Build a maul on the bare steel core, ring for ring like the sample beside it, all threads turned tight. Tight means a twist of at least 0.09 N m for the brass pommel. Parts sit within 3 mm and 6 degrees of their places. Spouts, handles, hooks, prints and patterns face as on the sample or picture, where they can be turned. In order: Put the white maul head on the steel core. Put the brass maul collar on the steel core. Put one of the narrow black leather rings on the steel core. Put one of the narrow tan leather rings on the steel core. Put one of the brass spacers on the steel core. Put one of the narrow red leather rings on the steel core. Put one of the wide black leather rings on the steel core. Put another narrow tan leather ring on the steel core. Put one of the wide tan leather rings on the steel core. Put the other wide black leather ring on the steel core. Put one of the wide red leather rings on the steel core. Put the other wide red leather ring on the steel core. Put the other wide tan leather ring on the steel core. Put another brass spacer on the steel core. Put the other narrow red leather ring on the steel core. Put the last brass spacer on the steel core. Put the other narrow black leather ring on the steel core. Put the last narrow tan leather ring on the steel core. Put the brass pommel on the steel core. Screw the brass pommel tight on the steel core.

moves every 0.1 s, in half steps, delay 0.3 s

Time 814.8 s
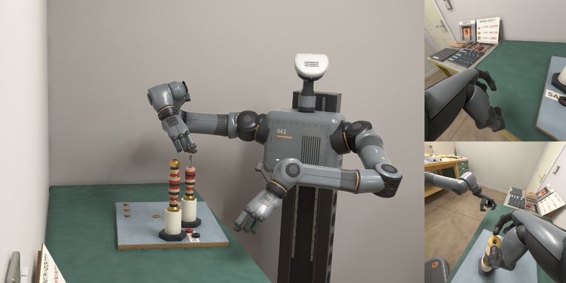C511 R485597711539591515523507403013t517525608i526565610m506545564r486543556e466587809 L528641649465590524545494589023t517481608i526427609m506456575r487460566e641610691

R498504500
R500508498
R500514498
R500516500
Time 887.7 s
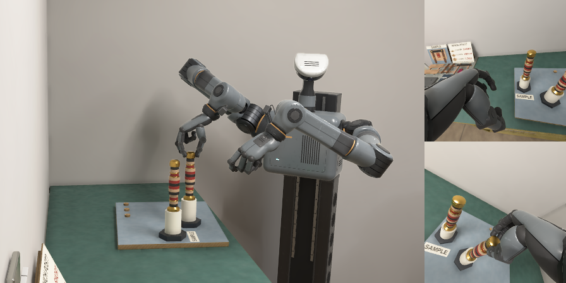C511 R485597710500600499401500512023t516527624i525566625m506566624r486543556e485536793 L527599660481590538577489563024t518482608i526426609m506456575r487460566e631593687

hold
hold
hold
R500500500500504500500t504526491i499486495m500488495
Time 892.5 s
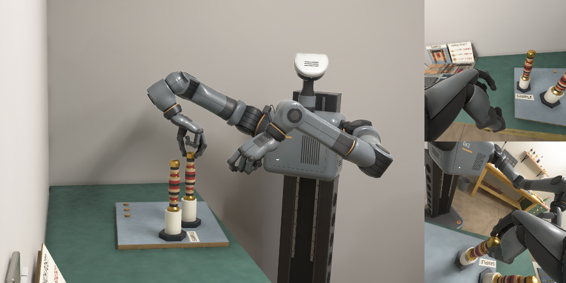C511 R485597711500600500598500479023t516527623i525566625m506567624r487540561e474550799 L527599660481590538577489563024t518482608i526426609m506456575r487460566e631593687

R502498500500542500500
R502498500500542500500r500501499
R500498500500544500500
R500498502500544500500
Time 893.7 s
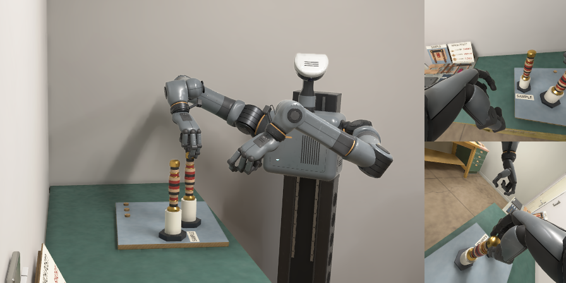C511 R485597711500600500531500405023t515527623i525566625m506567624r486543556e474556822 L527599660481590538577489563024t518482608i526426609m506456575r487460566e631593687

R500498500500544500500
R500498500500544500500
R502498500500544500500
R502498500500544500500t507536484
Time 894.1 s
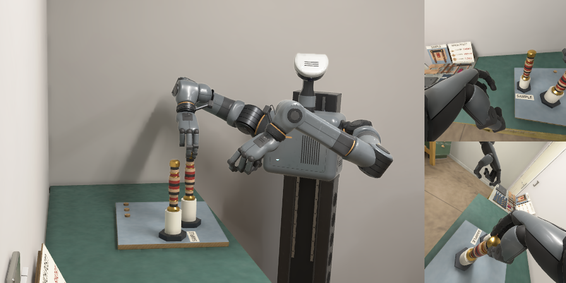C511 R485597711500600499503499400023t515527623i525566625m506567624r486543556e474557824 L527599660481590538577489563024t518482608i526426609m506456575r487460566e631593687

R502498500500544500500e503486488
R500498500500544500500
R500498500500544500500
R500498500500544500500
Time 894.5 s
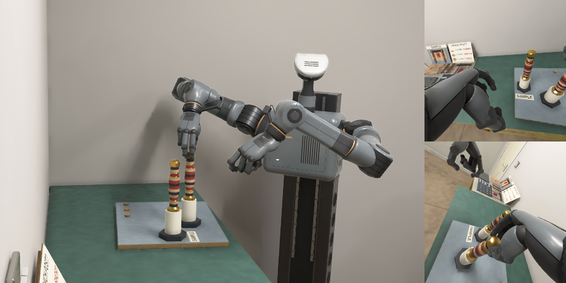C511 R485597711500600499470499405023t516527623i525566625m506567624r486543556e475556823 L527599660481590538577489563024t518482608i526426609m506456575r487460566e631593687

R502498500500544500500
R502498500500544500500
R500498500500544500500
R500498500500544500500
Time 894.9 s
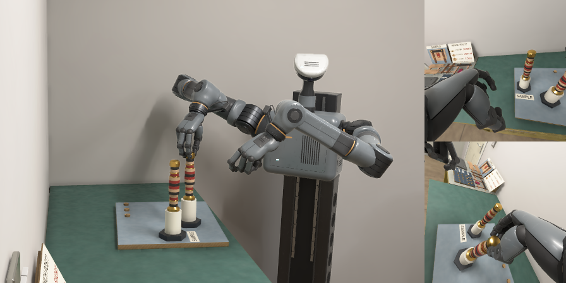C511 R485597711500600499440499420023t516527623i525566625m506567624r486543556e475553818 L527599660481590538577489563024t518482608i526426609m506456575r487460566e631593687

R500498500500544500500
R500498500500542500500
R500498500502542500500e513470461
R500498500502544500500
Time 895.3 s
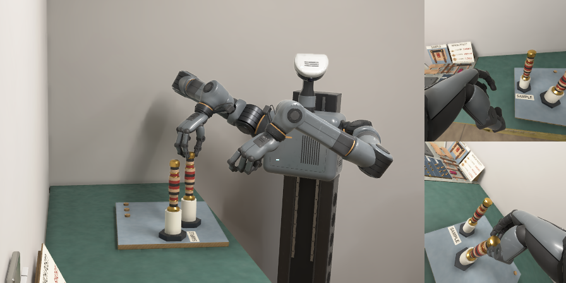C511 R485597710500600499417499444023t516527623i525566625m506567624r486543556e476548811 L527599660481590538577489563024t518482608i526426609m506456575r487460566e631593687

R502498500500544500500
R502498500500544500500
R500498500500544500500
R500498500500544500500
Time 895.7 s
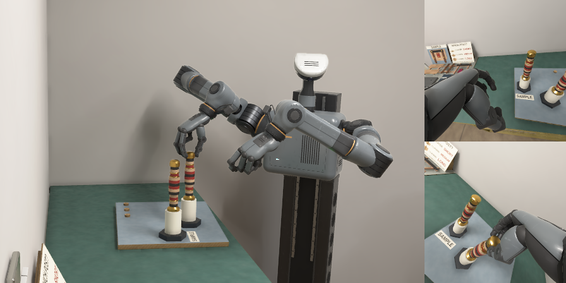C511 R485597710500600499403500474023t516527623i525566625m506567624r486543556e478543803 L527599660481590538577489563024t518482608i526426609m506456575r487460566e631593687

R500498500500542500500e519482463
R500498500500542500500
R500498500500540500500
R500498500502526500500
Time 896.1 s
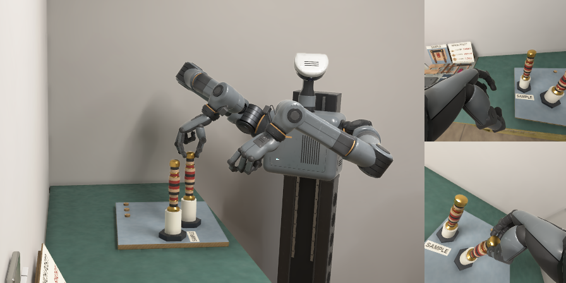C511 R485597710500600499400500507023t516527623i525566625m506567624r486543556e482539794 L527599660481590538577489563024t518482608i526426609m506456575r487460566e631593687

hold
R500498502
hold
hold
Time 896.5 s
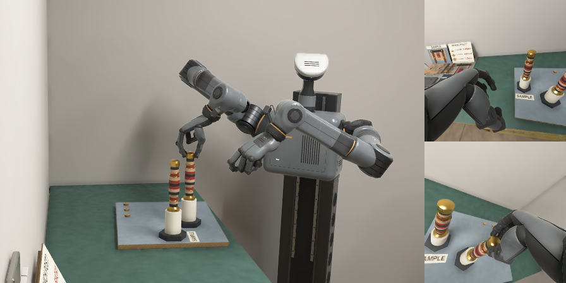C511 R485597710500600500405500531023t516527623i525566625m506567624r486543556e484538789 L527599660481590538577489563024t518482608i526426609m506456575r487460566e631593687

hold
hold
hold
R500498500500506500500
R500498500500512500500
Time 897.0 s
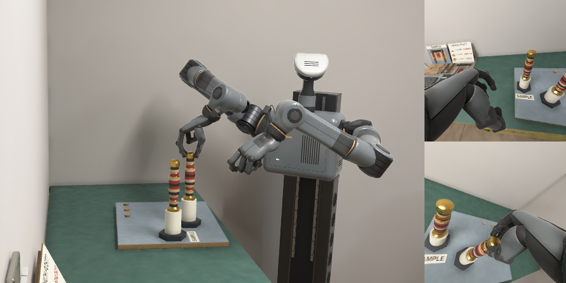C511 R485597710500600500405500530023t516527623i525566625m506567624r486543556e484538789 L527599660481590538577489563024t518482608i526426609m506456575r487460566e631593687

R502498500500516500500
R502498502500516500500
R500498502500518500500
R500498502500518500500e515488487
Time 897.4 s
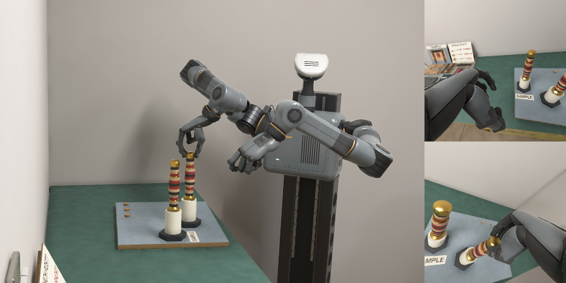C511 R485597710500600500407500537023t516527623i525566625m506567624r486543556e484538787 L527599660481590538577489563024t518482608i526426609m506456575r487460566e631593687

R500498500500518500500
R502498500500518500500e517486487
R500498500500520500500
R500498502500520500500e517486489
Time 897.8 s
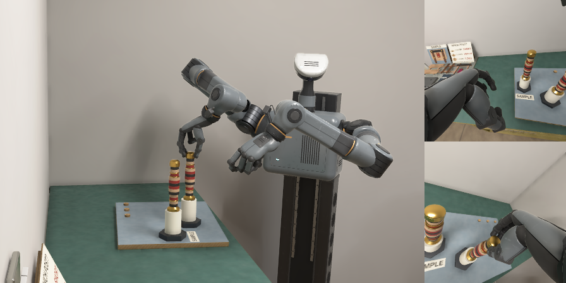C511 R485597710500600500413500549023t516527623i525566625m506567624r486543556e487536785 L527599660481590538577489563024t518482608i526426609m506456575r487460566e631593687

R500498502500518500500
R502498502500518500500e517488489
R502498502500514500500t509536485i498480493m500481492
R500498500500496500500
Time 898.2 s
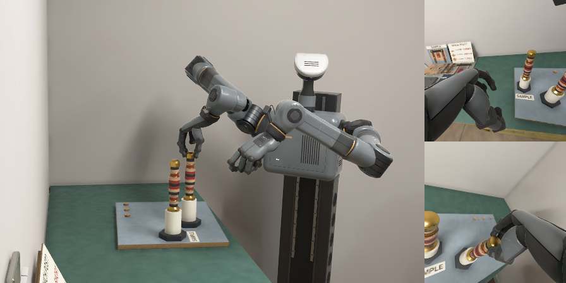C511 R485597710500600500420500561023t514527623i525566625m506567624r486543556e490534782 L527599660481590538577489563024t518482608i526426609m506456575r487460566e631593687

R500500500500492500500
Rt511537485
hold
hold
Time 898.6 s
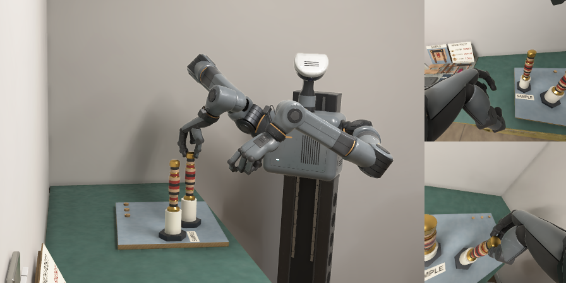C511 R485597710500600500421500561023t514527623i525565625m506567624r486543556e491533782 L527599660481590538577489563024t518482608i526426609m506456575r487460566e631593687

Rt508528490i499485495m500485494
Rt503510498i500495499m500495499
Rt500499500i500501500m500501500
Rt500499500i500501500
Rt500499500i500502500m500502500
Rt501499500i500502500m500502500
Rt501495500i501506500m500506500r500499502
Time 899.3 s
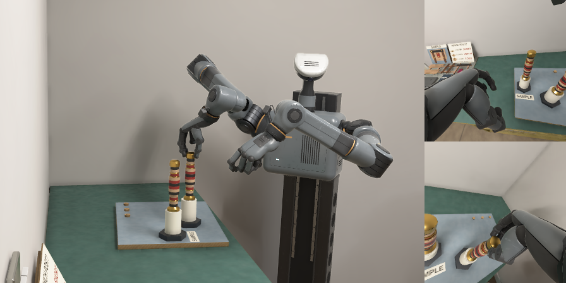C511 R485597710500600500421500562029t513524623i525568625m506570625r486543556e491533782 L527599660481590538577489563024t518482608i526426609m506456575r487460566e631593687

Rt502489500i501512500m500511500r500499505
Rt502486500i502516500m500515500r500499505
Rt502488500r500499505
Rt501493500m500505500r500499505
Ri500502500r500499505
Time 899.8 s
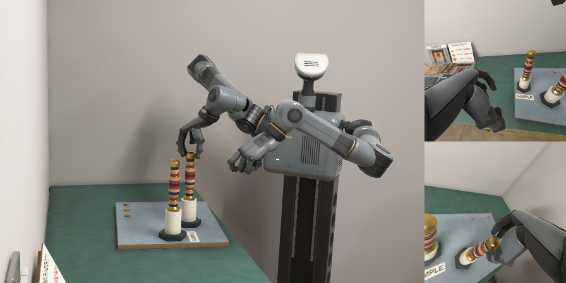C511 R485597710500600500421500562048t515515624i526579625m506580625r487541560e491533782 L527599660481590538577489563024t518482608i526426609m506456575r487460566e631593687

hold
Rt501500500
hold
hold
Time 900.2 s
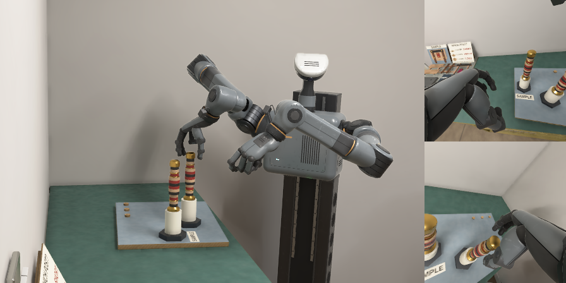C511 R485597710500600500421500562061t517508624i527586625m506585625r487540567e491533782 L527599660481590538577489563024t518482608i526426609m506456575r487460566e631593687

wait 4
R500494500
R502480502
R502464502
R506448506e517476513
R513442515e521472520
R526458526
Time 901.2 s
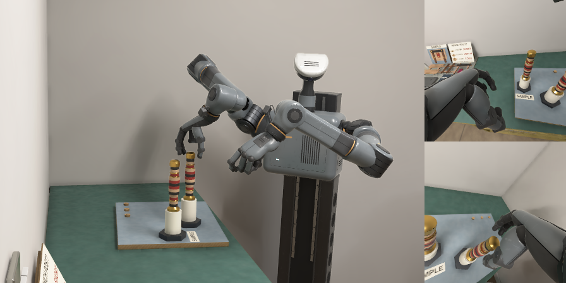C511 R485594710500600500421500562061t517508624i527586625m506585625r487540567e491532783 L527599660481590538577489563024t518482608i526426609m506456575r487460566e631593687

R537484535
R553510542
R566528549
R568534551
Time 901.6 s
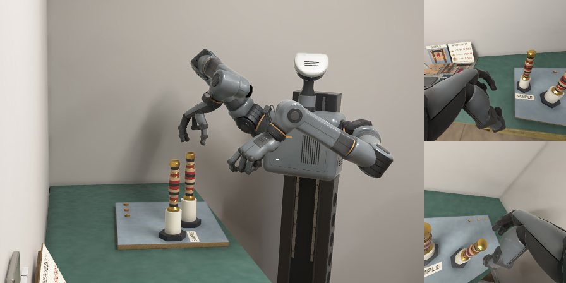C511 R491585715500600499421501562061t517508624i527586625m506585625r487540567e494528788 L527599660481590538577489563024t518482608i526426609m506456575r487460566e631593687

R562534549
R538520531
hold
hold
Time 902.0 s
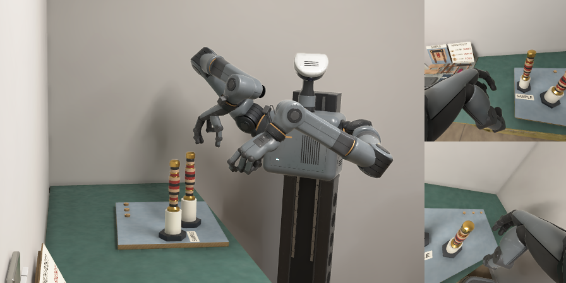C511 R505591726500600499421500562061t517508624i527585625m506585625r487540567e494526792 L527599660481590538577489563024t518482608i526426609m506456575r487460566e631593687

R498502498
hold
hold
hold
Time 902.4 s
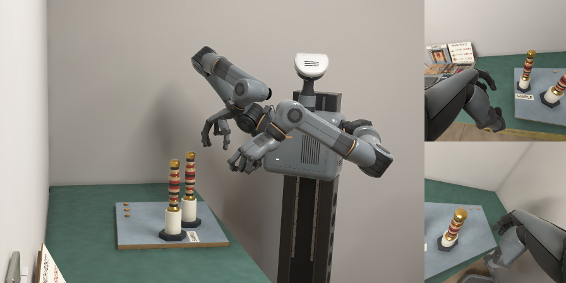C511 R506592727500600500421500562061t517508624i527585625m506585625r487540567e494526793 L527599660481590538577489563024t518482608i526426609m506456575r487460566e631593687

hold
hold
hold
hold
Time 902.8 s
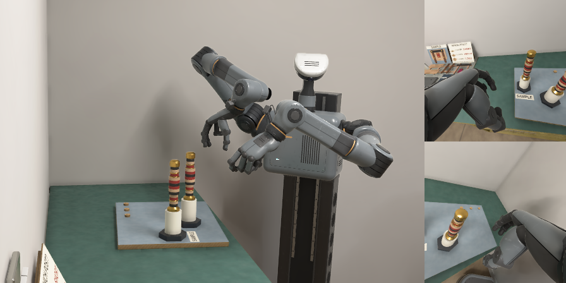C511 R506592727500600500421500562061t517508624i527585625m506585625r487540567e494526793 L527599660481590538577489563024t518482608i526426609m506456575r487460566e631593687

hold
hold
hold
hold
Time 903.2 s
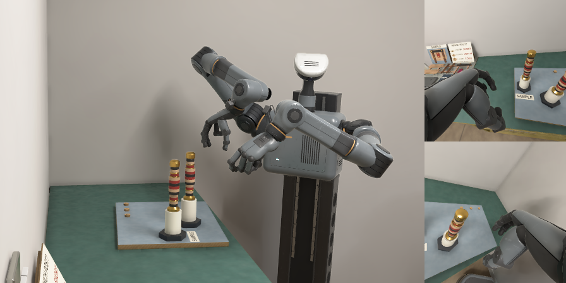C511 R506592727500600500421500562061t517508624i527585625m506585625r487540567e494526793 L527599660481590538577489563024t518482608i526426609m506456575r487460566e631593687

hold
hold
hold
hold
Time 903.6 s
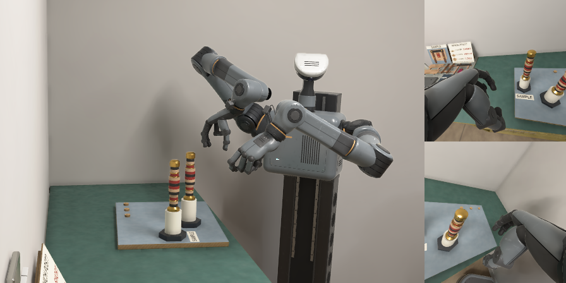C511 R506592727500600500421500562061t517508624i527585625m506585625r487540567e494526793 L527599660481590538577489563024t518482608i526426609m506456575r487460566e631593687

done
